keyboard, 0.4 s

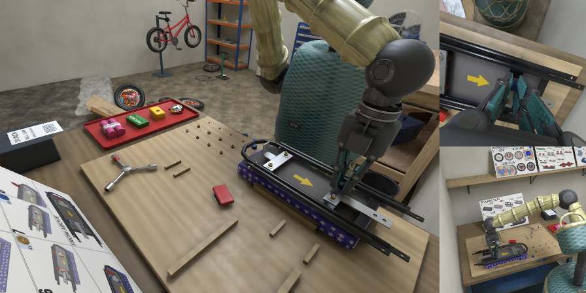R 283 319 364, 0 100 0, 70 0 -72, 13. Camera 415, 3 56 83, 100 -5 0

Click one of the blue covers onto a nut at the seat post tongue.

> f12 x4
